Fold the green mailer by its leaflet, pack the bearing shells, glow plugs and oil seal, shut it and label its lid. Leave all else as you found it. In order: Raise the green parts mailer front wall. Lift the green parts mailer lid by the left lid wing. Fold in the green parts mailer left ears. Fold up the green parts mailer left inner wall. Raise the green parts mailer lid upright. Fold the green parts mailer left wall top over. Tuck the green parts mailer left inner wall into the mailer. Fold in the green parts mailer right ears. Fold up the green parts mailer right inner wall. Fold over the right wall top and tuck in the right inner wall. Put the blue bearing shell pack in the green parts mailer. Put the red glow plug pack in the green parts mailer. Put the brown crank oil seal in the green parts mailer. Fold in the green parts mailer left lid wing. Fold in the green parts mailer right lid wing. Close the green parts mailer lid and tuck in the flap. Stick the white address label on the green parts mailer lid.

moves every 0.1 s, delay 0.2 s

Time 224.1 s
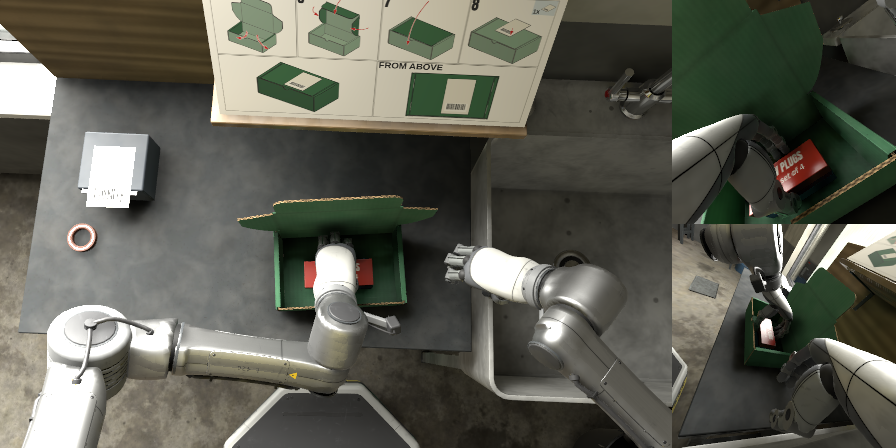C578 R559742277499600500414500551039t514523634i525579636m506579635r489580631e627691191 L505762285499600503505503400058t513486634i525412636m507412636r489412632e419697249

L498459489e495488509
L494455485e492489508
L481462479500504500500e478489504
L467474476501509501500t500502500i500499500m500498500r500498500e462487499
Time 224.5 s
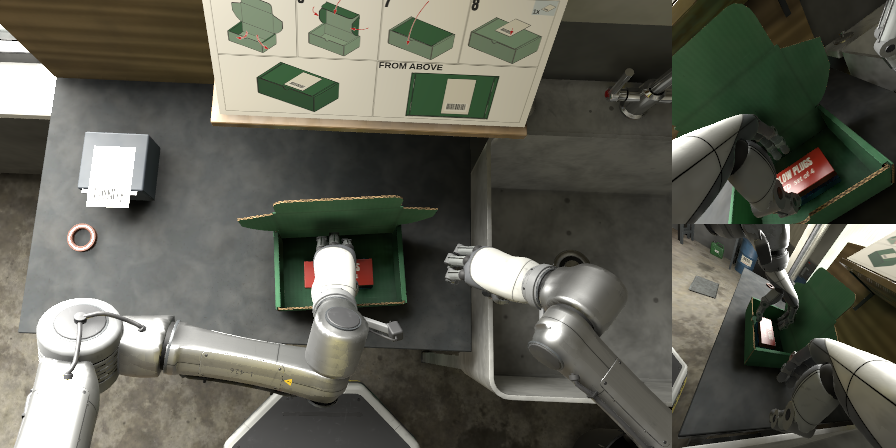C578 R559742277499600500414500551039t514523634i525579636m506579635r489580631e627691191 L504749282500600503505503400058t513486634i525412636m507412636r489412632e417694251

L457486480502514502500t499505500i500495500m500495500r500494500e450482495
R498498499500500499500 L454494488502517502500t499508500i500492500m500491500r500491500e443475492
R499499499 L453498493502518502500t499507500e441470488
L453500494502519502500e441467484
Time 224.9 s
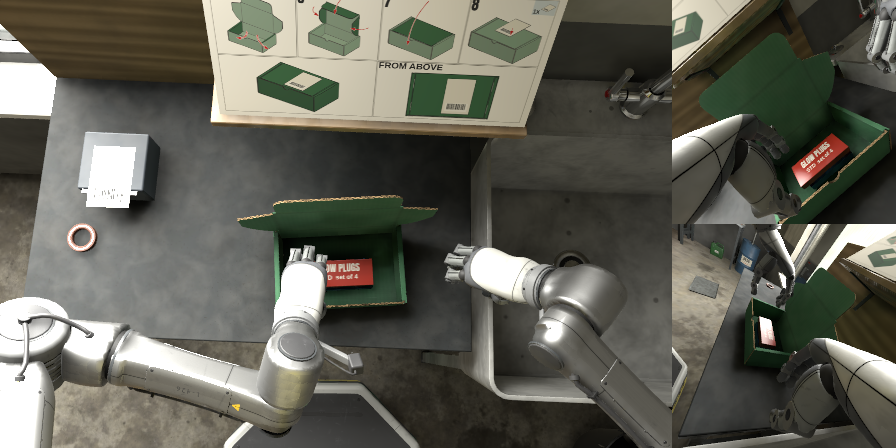C578 R559742277499600500414500551039t514523634i525579636m506579635r489580631e627691191 L490739274499600506490506401064t512489634i525409636m507409636r489408632e402689251

L453500494502519502500e443465480
L453500494502519502500e446463476
L454500495502519501500e450460473
L454501497502519501500
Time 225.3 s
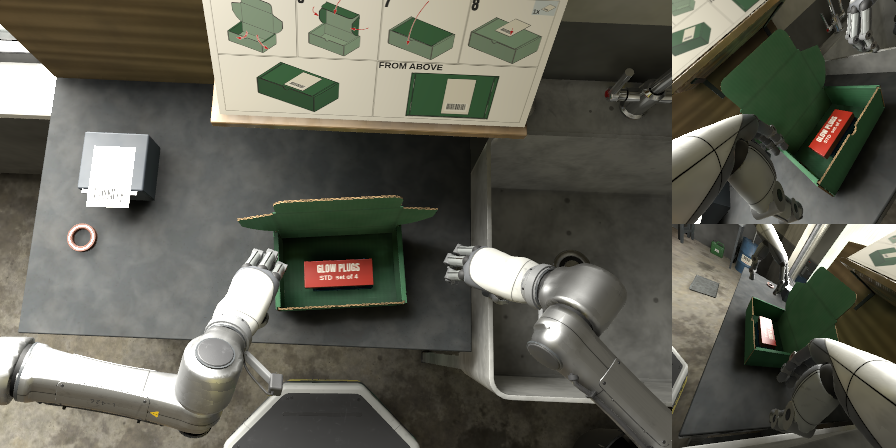C578 R559742277500600500414500551039t514523634i525579636m506579635r489580631e627691191 L470739273498599510463509408075t511495634i525404636m507403636r489403632e378676245

L454502501502519501500
L454503504502519501500
L455505509502519501500
L457506512502519502500
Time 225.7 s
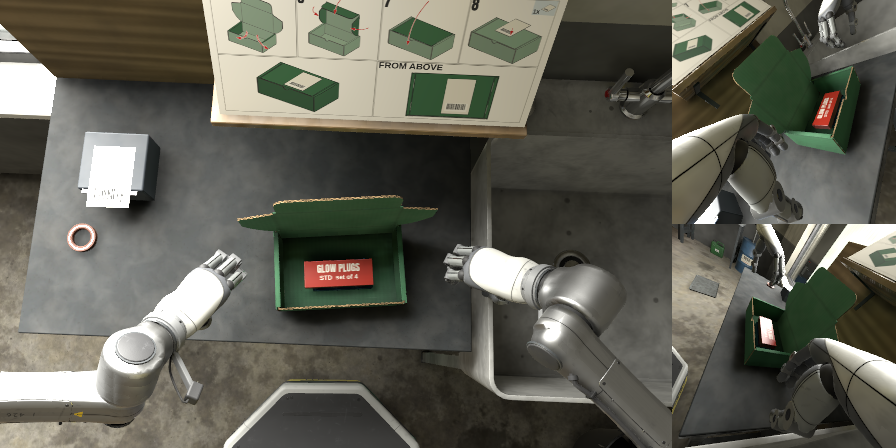C578 R559742276500600500414500551039t514523634i525579636m506579635r489580631e627691191 L451740273499599514438511422075t511495634i525404636m507403636r489403632e358660233

L457507515502519502500
L457507516502519501500
L456507516502519501500
L457507515503519501500
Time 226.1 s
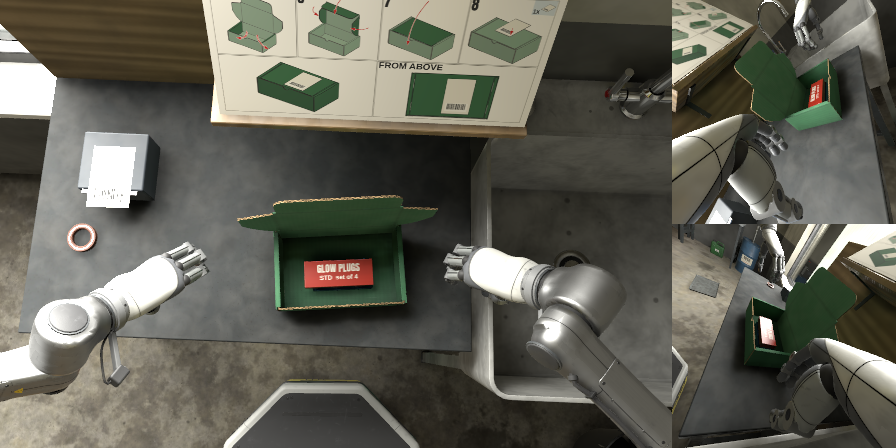C578 R559742277500600500414500551039t514523634i525579636m506579635r489580631e627691191 L433742279500598518419511443075t511495634i525404636m507403636r489403632e349648223

L457507516503519501500
L458507516502519502500
L458507516502518502500
L459507516503518502500e504510506
